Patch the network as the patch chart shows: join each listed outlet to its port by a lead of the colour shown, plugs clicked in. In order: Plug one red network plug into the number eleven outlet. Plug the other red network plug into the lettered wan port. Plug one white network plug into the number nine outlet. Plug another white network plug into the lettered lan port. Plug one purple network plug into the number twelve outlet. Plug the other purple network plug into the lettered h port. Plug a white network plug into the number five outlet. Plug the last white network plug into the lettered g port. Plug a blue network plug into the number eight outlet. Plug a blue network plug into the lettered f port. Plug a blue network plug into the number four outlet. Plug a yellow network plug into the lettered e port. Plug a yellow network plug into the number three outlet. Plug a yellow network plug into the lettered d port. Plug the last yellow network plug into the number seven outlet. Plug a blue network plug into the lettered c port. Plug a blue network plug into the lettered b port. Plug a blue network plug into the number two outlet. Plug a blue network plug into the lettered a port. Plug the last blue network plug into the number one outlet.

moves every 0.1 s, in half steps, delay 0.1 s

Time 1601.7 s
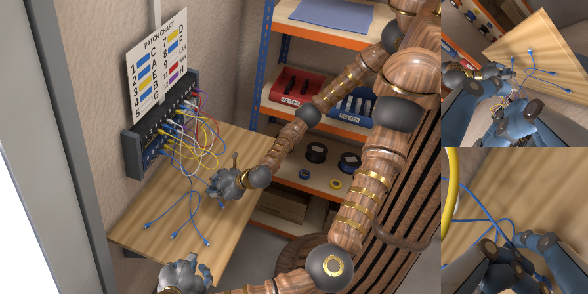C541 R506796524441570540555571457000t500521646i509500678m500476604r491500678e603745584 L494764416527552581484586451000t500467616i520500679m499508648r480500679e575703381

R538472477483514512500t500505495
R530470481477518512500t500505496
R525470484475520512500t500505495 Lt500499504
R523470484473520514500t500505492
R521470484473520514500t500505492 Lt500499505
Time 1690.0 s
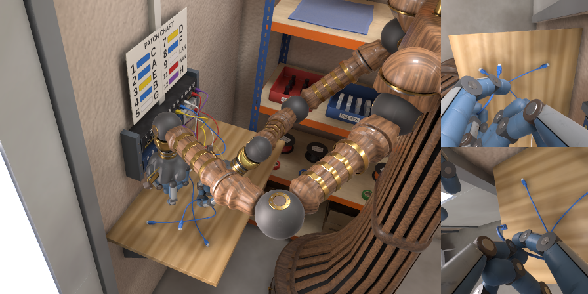C541 R496761478438578492578562504000t500511660i509500678m500475612r491500678e586731574 L470747470499600499405499468000t500467617i522500679m500508649r478500679e543672394

Rt500501499 L502498498
L499496490504496500500t500499504
Rt500501500 L494496480508492499500
L491496469514490497500t500499505e519522486
Rt500500501 L489498461518488494500t500499506e526530482
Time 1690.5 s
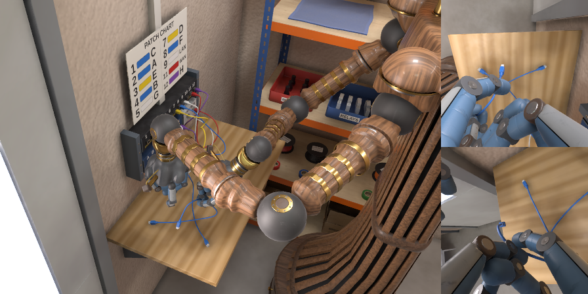C541 R496761478438578492578562504000t500512659i509500678m500475612r491500678e586731574 L469746467499600502406500465000t500467616i522500679m500508649r478500679e544673392

Rt500500501 L490502453521482492500
Rt500499502 L496510452523480492500
Rt500499502 L502516458525480492500t500499503
L509524463527478492500
Rt500502498 L513528467527476492500
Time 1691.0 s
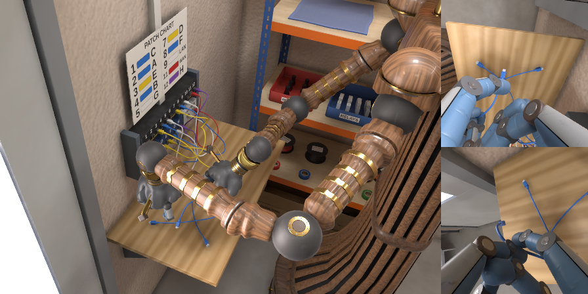C541 R496761478438578492578562504000t500511661i509499678m500475612r491500678e586731574 L467749456505597523414516452000t500467617i522500679m500508649r478500679e554682386

Rt500502497 L515530469525478492500t500499504
L515530469525478492500
L517532470527478492500t500499505
Rt500502498 L520536472527478492500t500499506
L520538476527476492500
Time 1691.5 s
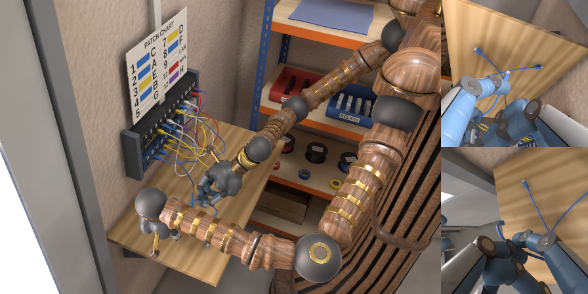C541 R496760478438578492578562504000t500511659i509500678m500475612r491500678e586731574 L470757447505587549428537441000t500467616i522500679m500508649r478500679e567696382

Rt500501499 L522540480527476492500
Rt500501500 L525544486527478492500t500499503
L527548490527478492500
L529550491527478492500
Rt500500501 L529552491527478490500t500499504
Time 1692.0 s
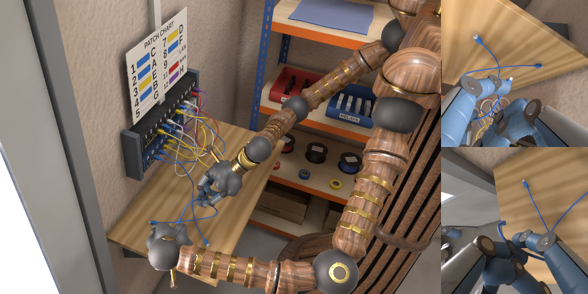C541 R496760478438578492578562504000t500512659i509500678m500475612r491500678e586731574 L476769443498571571446559440000t500467616i522500679m500508649r478500679e582713383

L528550494525478490500
Rt500499502 L526542496521482492500t500499505
Rt500499502 L522534496518486494500t500499506
L516524497512490497500
Rt500502498 L510514499506494497500
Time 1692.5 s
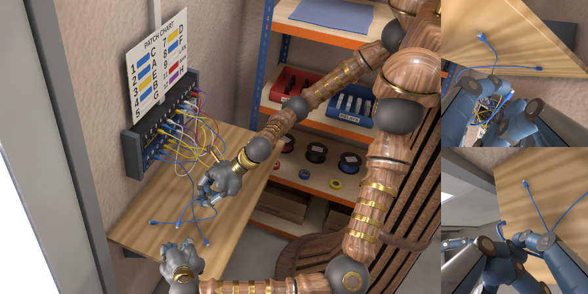C541 R496760478438578492578562504000t500511661i509499678m500475612r491500678e586731574 L482781441489555583461575446000t500467616i522500679m500508649r478500679e593726389

Rt500502497 Lt500499503
L504498502500498500500
hold
Rt500502498 Lt500499504
hold
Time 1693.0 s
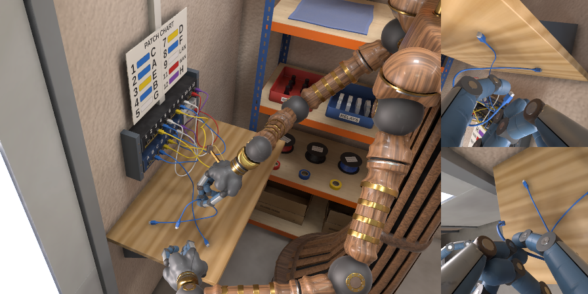C541 R496761478438578492578562504000t500511660i509500678m500475612r491500678e586731574 L483784441486551585464578448000t500467616i522500679m500508649r478500679e596729390

Rt500501499 Lt500499505
Lt500499506
hold
Rt500500501
R502498502500500496500 Lt500499503
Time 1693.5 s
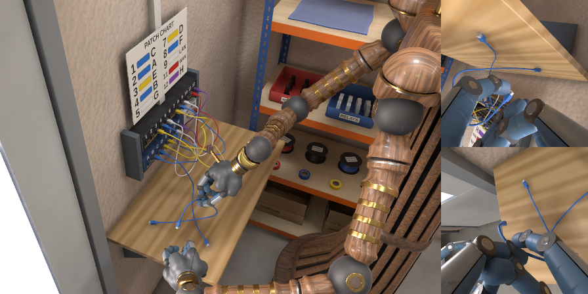C541 R496761478438578492578562504000t500512659i509500678m500475612r491500678e586731574 L483784441486551585464577448000t500467617i522500679m500508649r478500679e596729390

R502500502501502492500
R504504502501506488500t500500502
R504506504499508484500t500499502 L502498500t500499504
R503506506500510478500
R505508506500510474500t500502498 Lt500499505
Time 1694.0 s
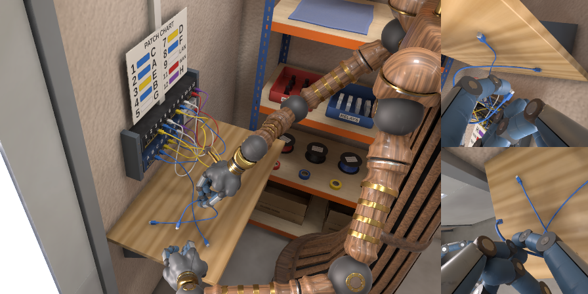C541 R496762478446584494584554501000t500511661i509499678m500475612r491500678e584728571 L483784441486551585464577448000t500467616i522500679m500508649r478500679e596729390

R505506506500510476500t500502497 Lt500499506
R504504504500510480500
R504502504499508484500
R504500504499504490500 Lt500499503
R502498504
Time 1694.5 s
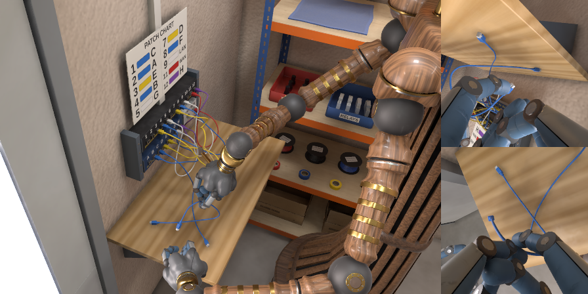C541 R497765479463593498593537493000t500511659i509500678m500475612r491500678e580723565 L483784441486551585464577448000t500467617i522500679m500508649r478500679e596729390

hold
Lt500499504
Rt500501500
Lt500499505
Rt500500501 Lt500499506
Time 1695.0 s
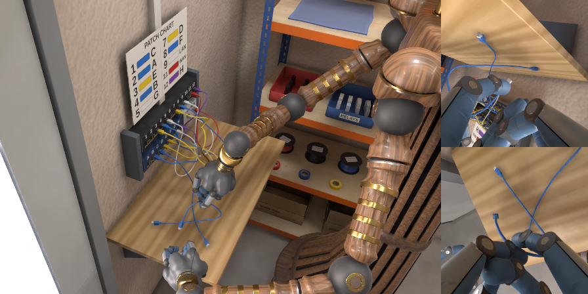C541 R497765479466594499594534492000t500512659i509500678m500475612r491500678e579722565 L483784441486551585464577448000t500467616i522500679m500508648r478500679e596729390

Rt500500501
Rt500500502
Rt500499502 Lt500499503
Rt500500501
Rt500502497
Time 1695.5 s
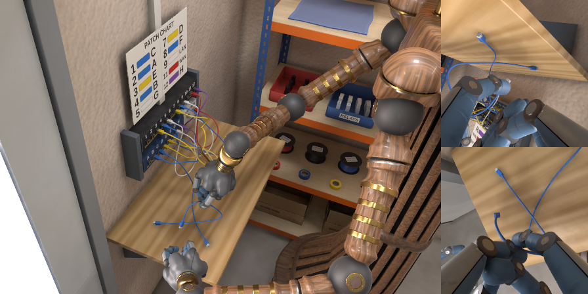C541 R497765479465594499594534492000t500511662i509499678m500475612r491500678e579722565 L483784441486551585464577448000t500467617i522500679m500508649r478500679e596729390

Lt500499504
Rt500502497
Lt500499505
Lt500499506
hold
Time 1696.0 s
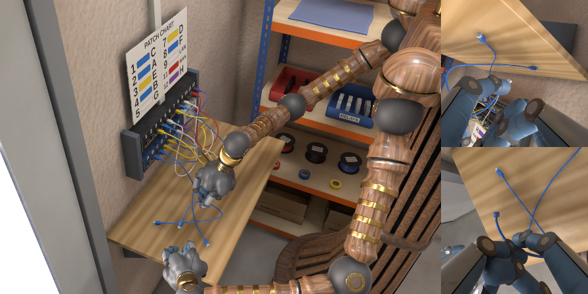C541 R497765479465594499594534492000t500511660i509500678m500475612r491500678e579722565 L483784441486551585464577448000t500467616i522500679m500508648r478500679e596729390

hold
Lt500499503
Rt500501500
hold
Rt500500501 Lt500499504
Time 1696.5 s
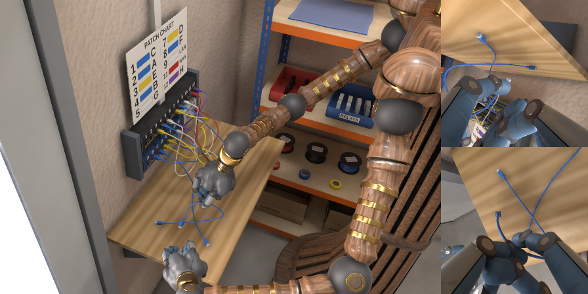C541 R497765479465594499594534492000t500512659i509500678m500475612r491500678e579722565 L483784441486551585464577448000t500467616i522500679m500508649r478500679e596729390

hold
Rt500500501 Lt500499505
Rt500499502 L499496506498504500500t500499506
Rt500500501 L495492512494508499500
Rt500502498 L490490519488512495500
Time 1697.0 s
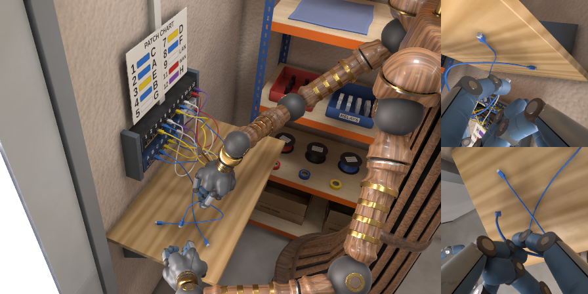C541 R497765479465594499594534492000t500510661i509499678m500475612r491500678e579722565 L483784441487551585464577448000t500467616i522500679m500508649r478500679e595728390

Rt500503496 L484488527483516493500t500499503
L481484534477520494500e428460500
L477482538475522494500
L475482540473524492500t500499504
Rt500501499 L475482540473524492500
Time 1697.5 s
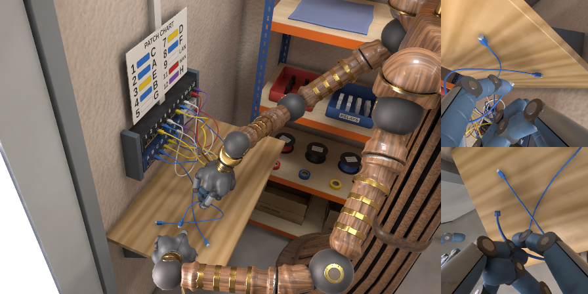C541 R497765479465594499594534492000t500512659i509500678m500475612r491500678e579722565 L478781448504565576459570442000t500467616i522500679m500508649r478500679e579718389

L477484540473524492500t500499505
Rt500501500 L479484540475524492500t500499506
L485488539479520494500
Rt500500501 L495494539484514495500
L507502536490508499500t500499503
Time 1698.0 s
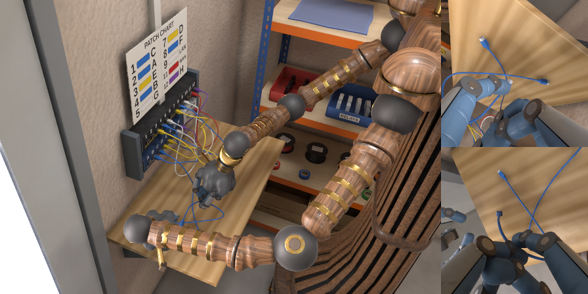C541 R497765479465594499594534492000t500512659i509500678m500475612r491500678e579722565 L472778458524580555450559437000t500467617i522500679m500508649r478500679e556704396

Rt500500501 L515504533494506501500
R504498500t500500502 L519508528
Rt500499502 L518508524500500500500t500499504
L516508519
Rt500502497 L511504515t500499505
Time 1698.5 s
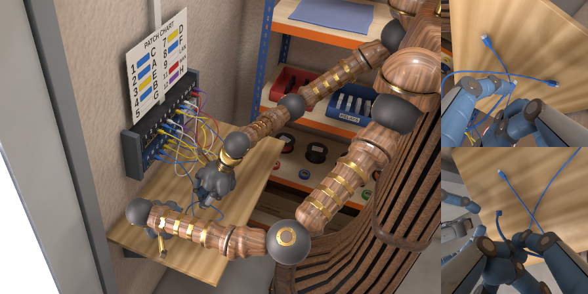C541 R497765479465594499594534492000t500511662i509499678m500475612r491500678e579722565 L475780466528582549448556436000t500467616i522500679m500508648r478500679e553704398

Lt500499506
Rt500502497 L504498504
hold
Lt500499503
hold
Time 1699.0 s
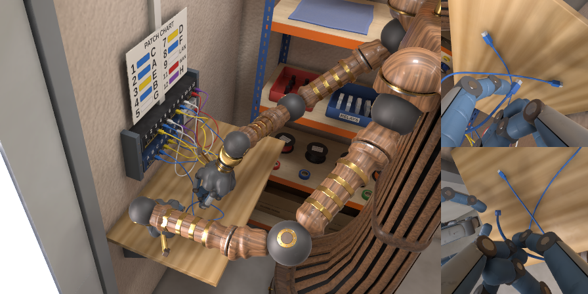C541 R497765479465594499594534492000t500511660i509500678m500475612r491500678e579722565 L476781468528582550448556436000t500467617i522500679m500508649r478500679e554705398

hold
Lt500499504
Rt500501500
Lt500499505
Rt500500501 Lt500499506
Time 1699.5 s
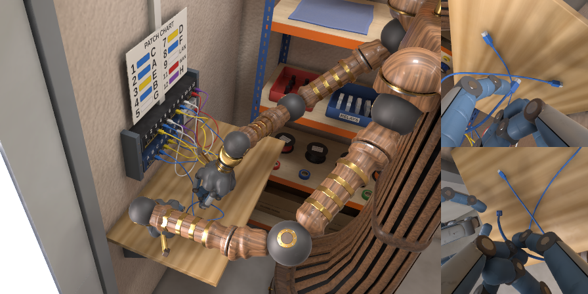C541 R497765479465594499594534492000t500512659i509500678m500475612r491500678e579722565 L476781468528582550448556436000t500467616i522500679m500508648r478500679e554705398

Rt500500501
Rt500500502
Rt500499502 L504498504t500499503
Rt500500501 L507500505502500500500
Rt500502497 L509504507506500501500
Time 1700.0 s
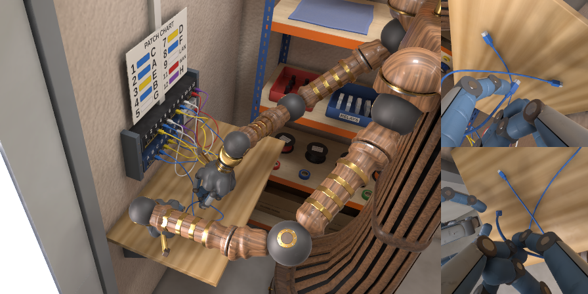C541 R497765479465594499594534492000t500511662i509499678m500475612r491500678e579722565 L476781469528582550448556436000t500467617i522500679m500508649r478500679e554705398

L509506509506498503500t500499504
Rt500502497 L511506513506498503500
L511506515506500501500t500499505
L511506515506500501500t500499506
L511506513
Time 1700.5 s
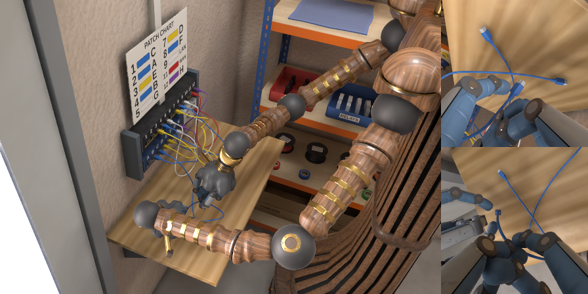C541 R497765479465594499594534492000t500511660i509500678m500475612r491500678e579722565 L478783471526580555447559439000t500467616i522500679m500508648r478500679e557708398

L509504511
L507502509t500499503
Rt500501500 L507500507502500500500
L507498505
Rt500500501 Lt500499504
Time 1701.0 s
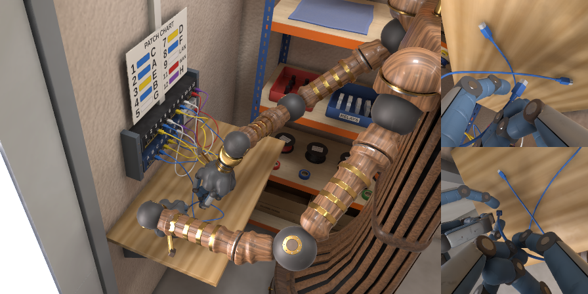C541 R497765479465594499594534492000t500512659i509500678m500475613r491500678e579722565 L480785474526579556447560440000t500467616i522500679m500508649r478500679e558710398

Rt500500501
Rt500500502 Lt500499505
Rt500499502 Lt500499506
hold
Rt500502497
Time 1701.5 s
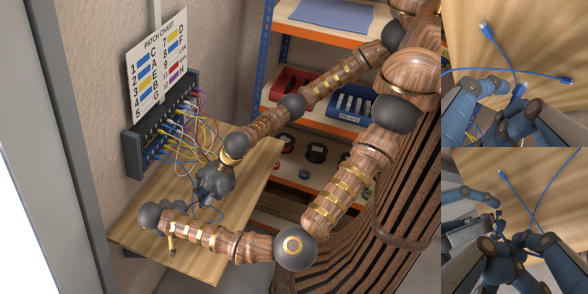C541 R497765479465594499594534492000t500510662i509499678m500475612r491500678e579722565 L480785474526578557447560440000t500467616i522500679m500508649r478500679e558711398

Lt500499503
Rt500502497
hold
Lt500499504
hold
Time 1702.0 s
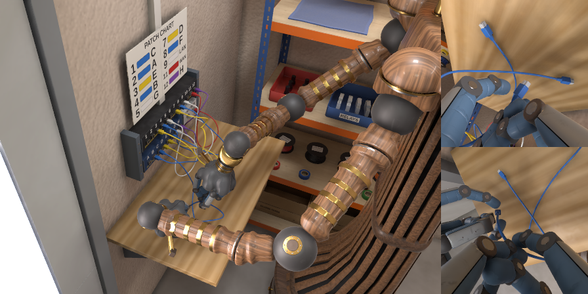C541 R497765479465594499594534492000t500511660i509500678m500475612r491500678e579722565 L480785474526578557447560440000t500467616i522500679m500508649r478500679e558711398

Lt500499505
Lt500499506
Rt500501500
hold
Rt500500501 Lt500499503
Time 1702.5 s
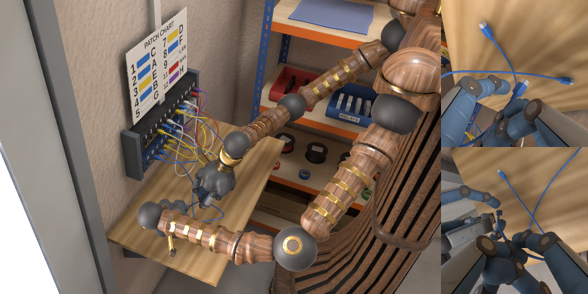C541 R497765479465594499594534492000t500511659i509500678m500475613r491500678e579722565 L480785474526578557447560440000t500467617i522500679m500508649r478500679e558711398

hold
Rt500500502
Rt500499502 L502498502498502500500t500499504
Rt500500501 L502498502498504500500
Rt500502497 L502498502498508498500t500499505
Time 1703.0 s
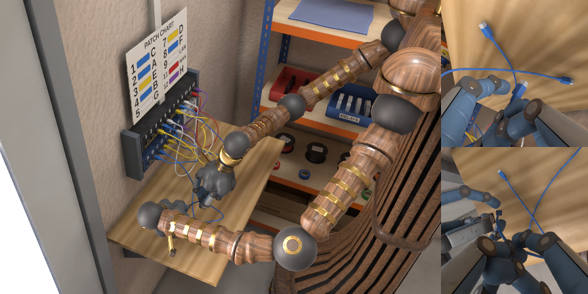C541 R497765479465594499594534492000t500510662i509499678m500475612r491500678e579722565 L480785474526579556447560440000t500467616i522500679m500508648r478500679e558710399

L500498504496510498500t500499506
Rt500502497 L500498504494514497500
L502498504494516497500
L500498504494516497500t500499503
L500498504494514497500
